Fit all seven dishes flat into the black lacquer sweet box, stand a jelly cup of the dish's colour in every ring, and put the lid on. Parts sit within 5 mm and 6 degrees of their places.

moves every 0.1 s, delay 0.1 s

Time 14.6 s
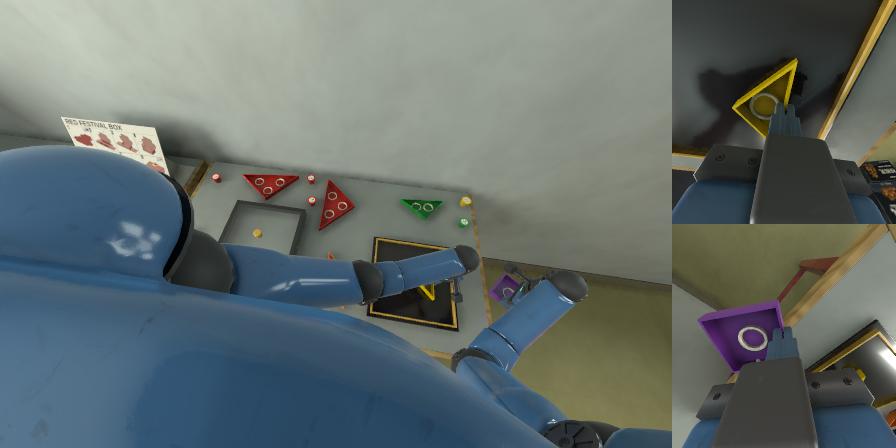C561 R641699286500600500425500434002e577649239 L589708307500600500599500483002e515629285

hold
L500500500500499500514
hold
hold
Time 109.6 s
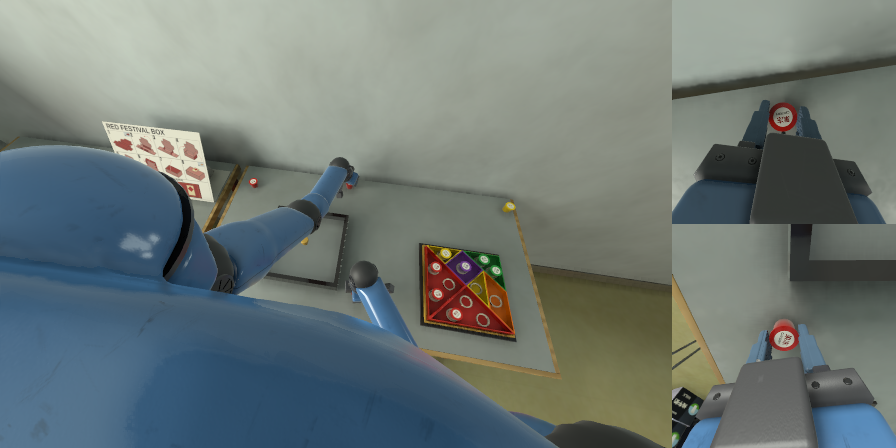C561 R519708295501600500498500600040e554653224 L517706423524587544588500453041e478628327

R500496499 L500496499
R501493499 L501492498500500500497
R508490498 L506490493500501500500
R517488497500500500497 L512488485500503500500
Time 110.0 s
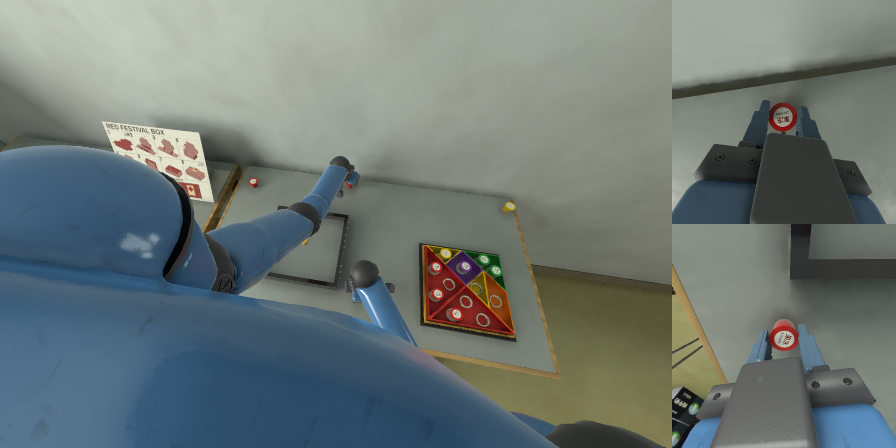C561 R520706295501600500498500600040e554653223 L517704423524587544588500453040e477629325

R532487494 L521487472500506500500
R545487491 L530487461501508500500
R555488487 L537488452501509500500
R560488484 L540488447500510500500
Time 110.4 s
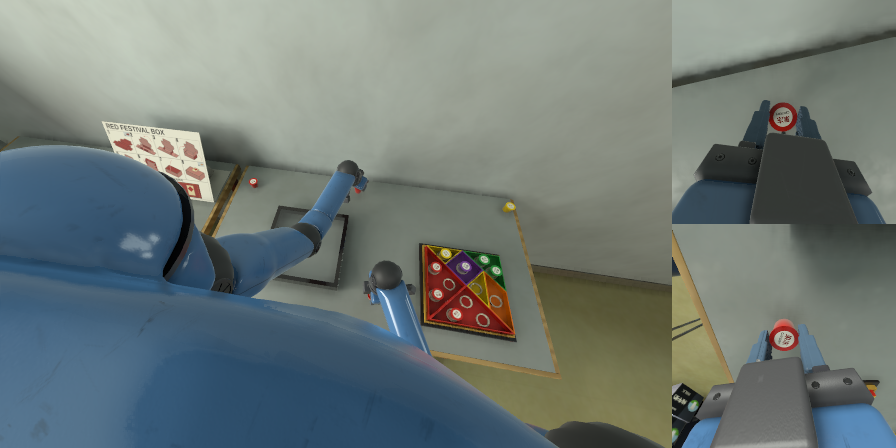C561 R535700292500600500498500600040e556653217 L528698409528586542583500444040e478637314

R561489481 L541489446500510500500
R560490480 L541491447500510500500
R559492478 L541492446499511499500
R559493476 L542493446499511499500
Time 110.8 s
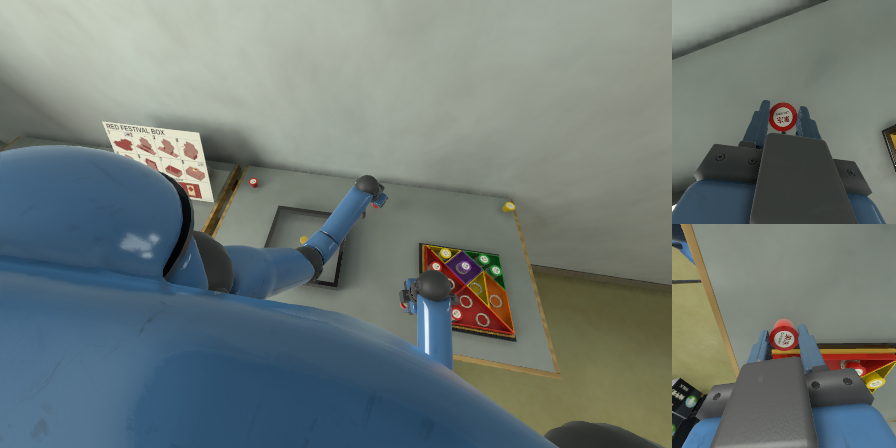C561 R562695284500600500498500600040e553652207 L546694385534586537574501432040e479644300

R559494474 L542495446500511500500
R559496471 L541496446500511500500
R558498469 L541496446500510500500
R557499467 L541497446499510500500
